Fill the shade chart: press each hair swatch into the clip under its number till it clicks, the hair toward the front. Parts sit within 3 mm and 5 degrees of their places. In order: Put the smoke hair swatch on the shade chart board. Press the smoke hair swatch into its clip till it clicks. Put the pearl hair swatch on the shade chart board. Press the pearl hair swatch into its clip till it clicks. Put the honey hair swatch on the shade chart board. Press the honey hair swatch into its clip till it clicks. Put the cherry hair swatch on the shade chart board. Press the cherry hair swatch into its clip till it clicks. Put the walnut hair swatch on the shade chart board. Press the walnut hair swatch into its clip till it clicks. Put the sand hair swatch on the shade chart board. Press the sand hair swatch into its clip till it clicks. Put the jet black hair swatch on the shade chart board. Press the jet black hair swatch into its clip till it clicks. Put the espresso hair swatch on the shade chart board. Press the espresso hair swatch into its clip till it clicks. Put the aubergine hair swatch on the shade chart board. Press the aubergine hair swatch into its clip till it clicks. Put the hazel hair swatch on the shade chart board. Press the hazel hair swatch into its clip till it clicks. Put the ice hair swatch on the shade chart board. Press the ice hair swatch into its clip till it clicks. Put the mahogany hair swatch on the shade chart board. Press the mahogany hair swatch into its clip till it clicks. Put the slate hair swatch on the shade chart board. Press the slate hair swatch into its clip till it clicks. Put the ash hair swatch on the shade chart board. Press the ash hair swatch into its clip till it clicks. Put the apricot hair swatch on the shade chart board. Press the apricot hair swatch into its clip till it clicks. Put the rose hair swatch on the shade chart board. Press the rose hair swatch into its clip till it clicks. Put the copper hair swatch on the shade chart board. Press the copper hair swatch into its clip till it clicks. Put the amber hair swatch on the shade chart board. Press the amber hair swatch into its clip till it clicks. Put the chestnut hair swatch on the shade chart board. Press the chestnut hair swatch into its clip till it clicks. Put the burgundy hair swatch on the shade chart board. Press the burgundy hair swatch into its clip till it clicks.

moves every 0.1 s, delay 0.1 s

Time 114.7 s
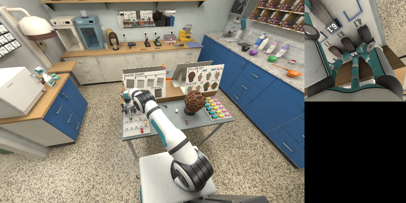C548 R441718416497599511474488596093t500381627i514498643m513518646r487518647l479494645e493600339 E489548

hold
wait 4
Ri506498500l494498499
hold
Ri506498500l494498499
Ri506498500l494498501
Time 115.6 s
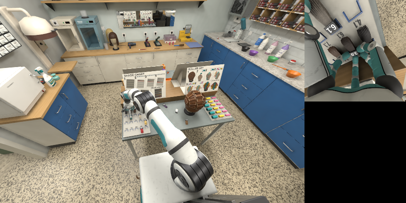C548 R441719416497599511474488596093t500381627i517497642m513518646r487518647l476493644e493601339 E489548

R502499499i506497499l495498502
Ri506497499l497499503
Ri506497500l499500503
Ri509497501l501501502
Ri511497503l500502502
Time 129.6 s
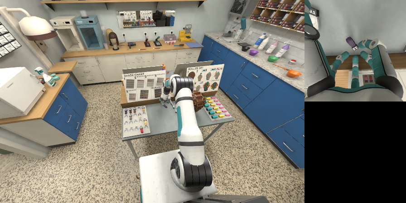C548 R535707431500600500430500572093t500381627i525492647m514519647r487518647l475492647e539583349 E489548

hold
hold
R506503500
R513508501
R518516501
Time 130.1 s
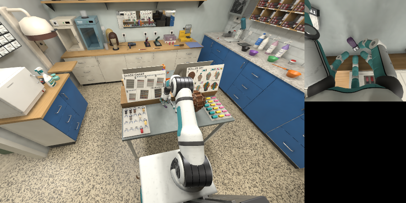C548 R537708431500600500430500572093t500381627i525492647m514519647r487518647l475492647e540583350 E489548

R519522501
R514523501
R507521500
R503515499
R501509498
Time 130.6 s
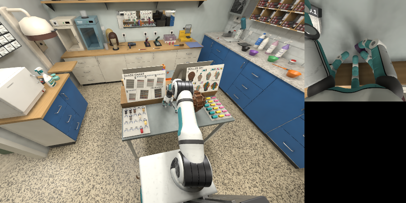C548 R543720432500600500430500572093t500381627i525492647m514519647r487518647l475492647e543592353 E489548

R502504496
R503503492
R505503487
R506503483
R506503481
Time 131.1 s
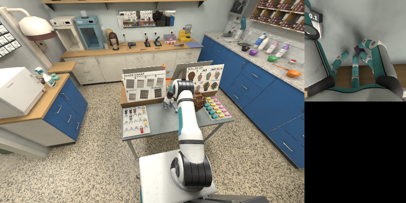C548 R545721429499600501430499572091t500381627i525492647m510518645r487518647l475492647e544591353 E489548

R506502481
R505502483
R504501487499500499500
R502496492
R499490497
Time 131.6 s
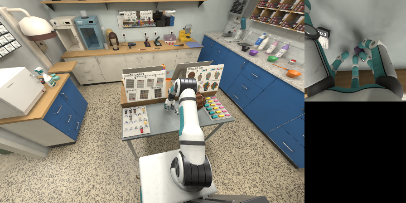C548 R547721422500600500431500572091t500381627i525492647m510517645r487518647l475492647e545585351 E489548

R494484502
R489483505
R483489509
R479495512
R481500510
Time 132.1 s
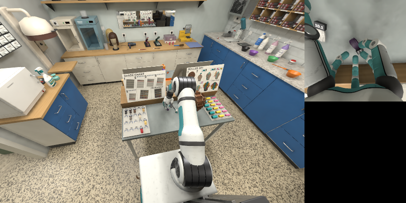C548 R541715425500600500431500572093t500381627i525492647m513518646r487518647l475492647e543583350 E489548

R486502507
R492501504
R496499502
R499500500
hold
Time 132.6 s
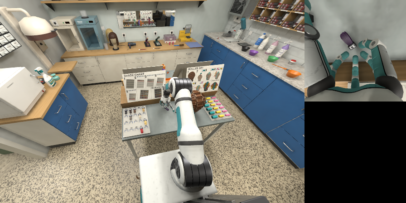C548 R536715428500600500431500572093t500381627i525492647m513518646r487518647l475492647e539586351 E489548

hold
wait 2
R503506501
R506513502
R505514502
R502510501
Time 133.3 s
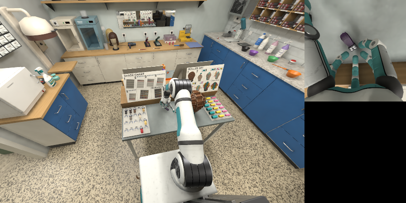C548 R537718429500600500430500572093t500381627i525492647m513518646r487518647l475492647e540589352 E489548

R501505499
hold
hold
hold
Ri493502501l507502501
Ri486504493l514504493
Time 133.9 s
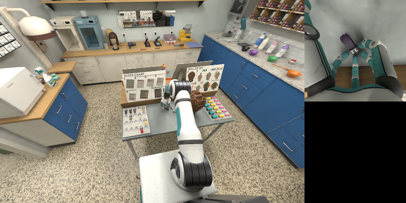C548 R537722429500600500430500572093t500381627i525492647m513518646r487518647l475492647e540591353 E489548

Ri486504493l514504493
Ri486504493l514504493
Ri486503492l514503492
Ri486502492l514501492
hold
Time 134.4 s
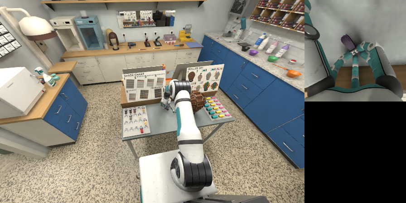C548 R537722429500600500431500572093t500381627i518496644m513518646r487518647l483497644e540591353 E489548

hold
hold
R499493499
R496488497
R488482491500501500500
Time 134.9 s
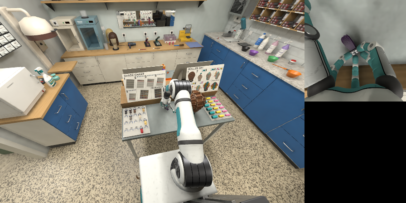C548 R537720429500600500431500572093t500381627i517497644m513518646r487518647l483497644e540591352 E489548

R480479483500502500500
R471479477500504500500
R464483472500505500500
R461488470500506500500
R460490469500507500500
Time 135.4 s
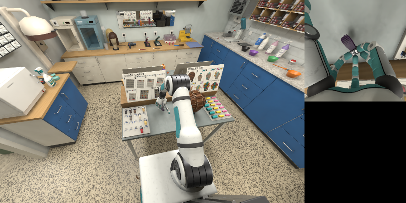C548 R522711418500600500435500576093t500381627i517497644m513518646r487518647l483497643e533578346 E489548

R460492469499508501500
R460494469499508501500
R460496469499508500500
R460497469500508500500
R460498468500508501500
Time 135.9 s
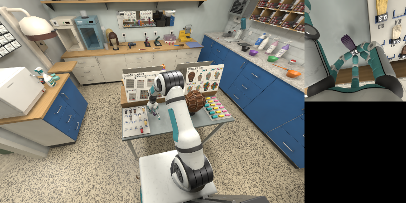C548 R500708402501600500448500585093t500381627i517497644m513518646r487518647l483497643e522569338 E489548

R461498469500509501500
R461499469500509500500
R460500469500508500500
R460500469499508501500
R461502468499508501500
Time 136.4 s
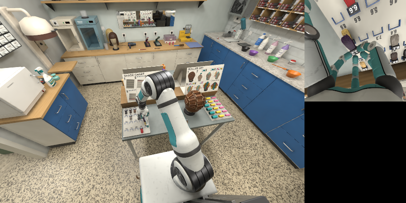C548 R478708385501600501462500592093t500381627i517497644m513518646r487518647l483497643e510565331 E489548

R460503469500508500500
R460504469500507500500
R460505469500507501500
R461506470500506501500
R464507472500505501500
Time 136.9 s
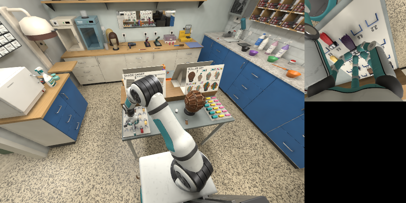C548 R456710368501600500476500597093t500381627i517497644m513518646r487518647l483497643e498565323 E489548

R468509474500504501500
R476510480
R485509487
R493506494
R499503498
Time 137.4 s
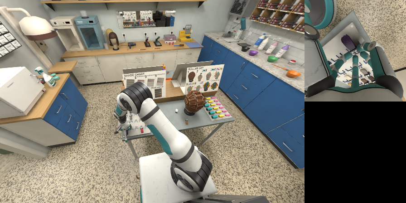C548 R443716357500600500480500598093t500381627i517497644m513518646r487518647l483497643e488570318 E489548

R501501499
hold
hold
R501499499500501500500
hold
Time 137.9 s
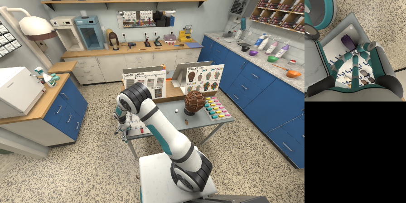C548 R442716357500600500480500598093t500381627i517497644m513518646r487518647l483497643e487571318 E489548

hold
R500502499
R500504498
R500504498
R500502499
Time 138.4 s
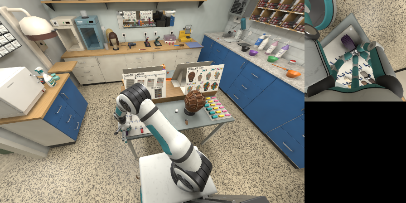C548 R442718357500600500481500598093t500381627i517497644m513518646r487518647l483497643e487572318 E489548

R501501499
hold
hold
R501499499
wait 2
Ri506498500l494498500
hold
Ri506498499l494498499
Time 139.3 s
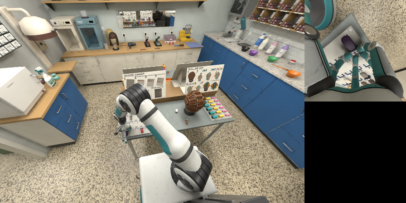C548 R442719357500600500481500598093t500381627i518497643m513518646r487518647l482497643e486572318 E489548

Ri506497499l494497499
Ri505497502l495497502
Ri502497503l498497503
Ri499499503l501499503
Ri499499502l501499502
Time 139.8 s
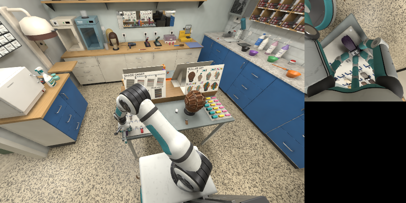C548 R442719357500600500481500598093t500381627i527493644m513518646r487518647l474493644e486572318 E489548

hold
hold
R504488496
R508480493
R511487490
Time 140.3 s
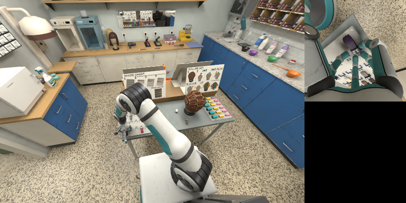C548 R443716356500600500481500598093t500381627i526492646m513518646r487518647l474492646e487571318 E489548

R511501490
R505507496
R501509502
R500508503
R502509500m502505504
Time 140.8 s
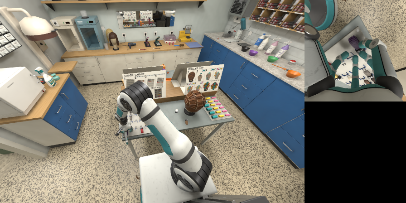C548 R445716354500600501481499598090t500381627i526492646m511514643r487518647l474492646e488568317 E489548

R503508498m503508505
R503507498m503511505
Rm504514506
Rm504516506
R504505497m503516506
R505499496m502516506
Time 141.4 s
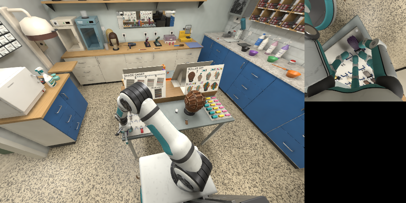C548 R445717355499600501481499598089t500381627i526492646m510513641r487518647l474492646e488569318 E489548

R506491495m501514505
R510482497m500511504
R516475501m502500503
R530474504m502494501
R542477507499502500500m501492500
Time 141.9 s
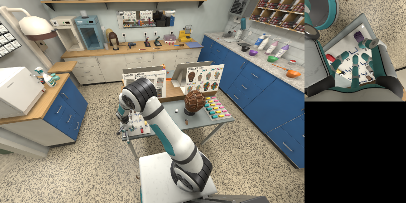C548 R450709354500600500481499598097t500381627i526492646m513526648r487518647l474492646e492563315 E489548

R548482508499503500500m500494499
R549487509500503499500m500496499
R550490509500504499500
R551491509500504500500
R552493509500504500500
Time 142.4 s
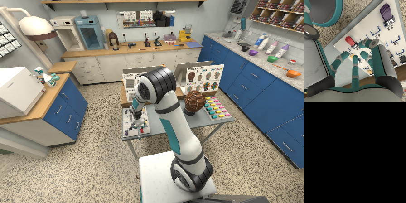C548 R476701359500600500487500599093t500381627i526492646m513519647r487518647l474492646e507553316 E489548

R552494509500504499500
R552495509500504499500
R552496510501504499500
R552497510501504499500
R551498509500504499500
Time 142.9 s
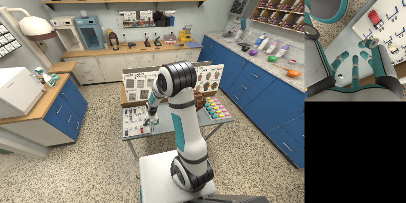C548 R504699365500600500494500600093t500381627i526492646m513518647r487518647l474492646e522548318 E489548

R551499509500505500500
R552499509500505500500
R552500509500504499500
R552501510500504499500
R552501510500504499500
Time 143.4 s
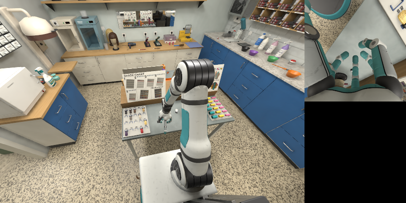C548 R531699370499600499502501600093t500381627i526492646m513518647r487518647l474492646e536547321 E489548

R552501509501504499500
R551503509501504499500
R551504509500504499500
R551505510500503500500
R550506509500503500500
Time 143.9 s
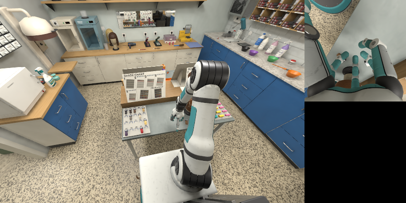C548 R559701376500600500509500600093t500381627i526492646m513518647r487518647l474492646e550550324 E489548

R548507508500503499500
R543508508
R532509506
R520509503
R509507501
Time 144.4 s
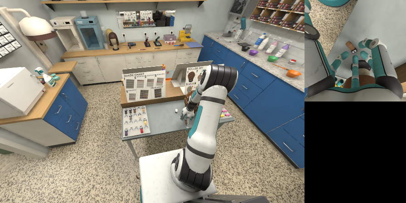C548 R580706381499600499512501599093t500381627i526492646m513518647r487518647l474492646e562557328 E489548

R503503500
hold
R500500499
hold
hold
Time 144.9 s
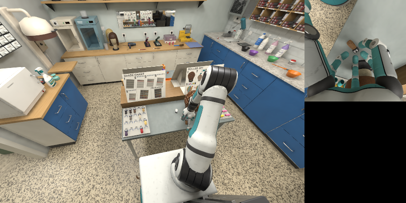C548 R582707381500600500512500599093t500381627i526492646m513518647r487518647l474492646e564558330 E489548

hold
hold
hold
R499499499
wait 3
R506504497
R512509494
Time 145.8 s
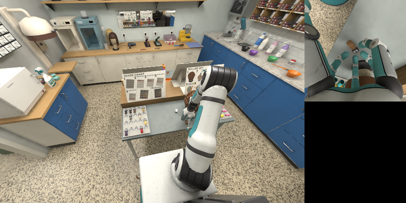C548 R582707381500600500512500599093t500381627i526492646m513518647r487518647l474492646e564558330 E489548

R516516493
R518521493
R513523494
R507521496
R502515498
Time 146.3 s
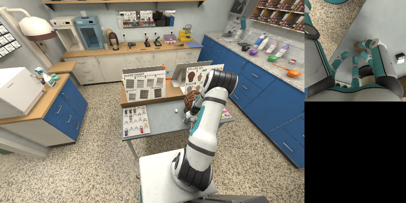C548 R590718378500600500512500599093t500381627i526492646m513518647r487518647l474492646e570565333 E489548

R500509498
R498504495
R496504490m501503502
R494503485m502504503
R493503482m504503504
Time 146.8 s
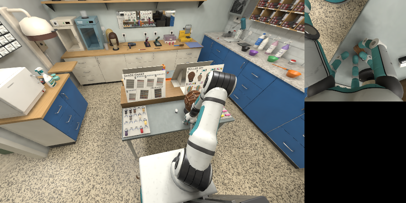C548 R589721377500600501512499599091t500381627i526492646m510518645r487518647l474492646e571567335 E489548

R493503483m507501504
R494502486m511500504
R496498491m514500504
R498492496500500500500m515501504
R498486503502500500500m512503502
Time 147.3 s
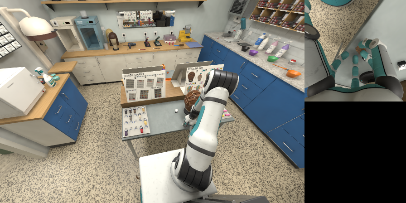C548 R587720371500600501513499599094t500381627i526492646m518517648r487518647l474492646e570564333 E489548

R498483510504500499500m499502499
R496488517505500499500m491500498
R495495523506500499500m490499498
R496500521506500499500m493499498
R498501515504500500500
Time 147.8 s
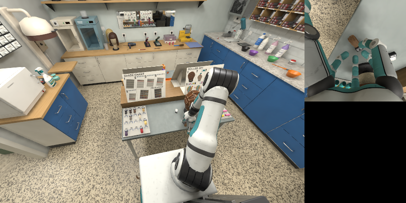C548 R585715380502600509513491599094t500381627i526492646m516519648r487518647l474492646e568561331 E489548

R499501508502500500500
R499500503
R500499501
R500499500
hold
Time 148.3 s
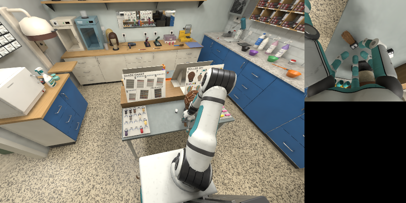C548 R585715383502599512513488598093t500381627i526492646m513518646r487518647l474492646e567562332 E489548

hold
hold
R500507500
R500515501500501500500
R500515500
R500509499
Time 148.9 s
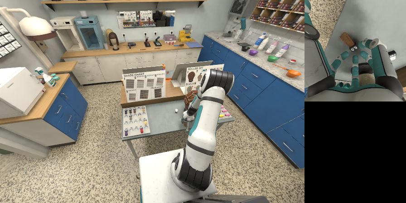C548 R584720384502599511513488598093t500381627i526492646m513518646r487518647l474492646e568565334 E489548

R501503499
hold
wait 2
Ri493502501l507502501
Ri486504493l514504493
Ri486504493l514504493
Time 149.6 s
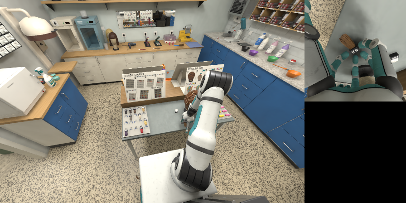C548 R585721384502599512514488598093t500381627i525492647m513518646r487518647l475492647e568567336 E489548

Ri486504493l513505493
Ri487503492l513504492
Ri487502492l514502492
Ri487501492
Rl513500493
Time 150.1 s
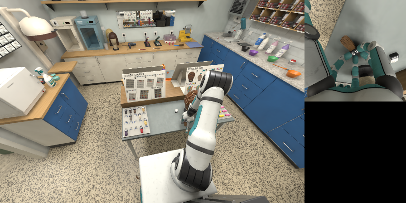C548 R585721384502599512514488598093t500381627i517497643m513518646r487518647l482497643e568567336 E489548

hold
hold
R498494500
R494487501
R483482504500499500500
R472479508
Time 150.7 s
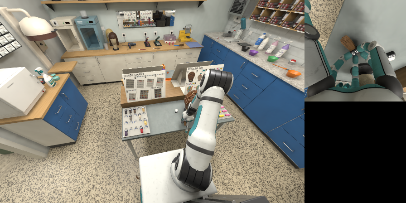C548 R583718384502599512513488598093t500381627i517497643m513518646r487518647l483497643e567565335 E489548

R461481512500498500500
R454484514500497500500
R450488515500496500500
R450490515500496501500
R450492515500496501500
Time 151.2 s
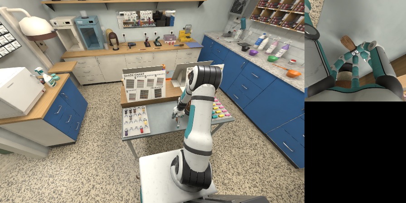C548 R560710391502599512508488599093t500381627i517497643m513518646r487518647l483497643e553559333 E489548

R450494515500496501500
R450496516501495501500
R450497516501495500500
R450498515500495500500
R450499515500495501500
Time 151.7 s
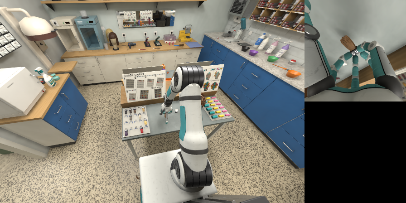C548 R532707400501599512500488599093t500381627i517497643m513518646r487518647l483497643e538560335 E489548

R450499516500495501500
R450500515500495501500
R451501515500495501500
R451502515500495500500
R450503516501496500500
